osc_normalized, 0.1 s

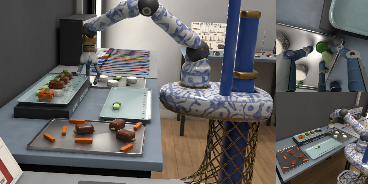R 587 -2 21, 0 1 -100, 96 -29 0, 55, tips 0 -35 147, 31 18 147, -31 18 147. Base. Camera 290 1780 450, 3 -97 -26, -100 -4 5

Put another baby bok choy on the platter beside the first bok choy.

[0.000, 0.000, 0.000, 0.000, 0.000, 0.000, 0.54, 0.000, 0.019, 0.000, -0.017, -0.010, 0.000, 0.017, -0.010, 0.000, 0.000, 0.000, 0.000]
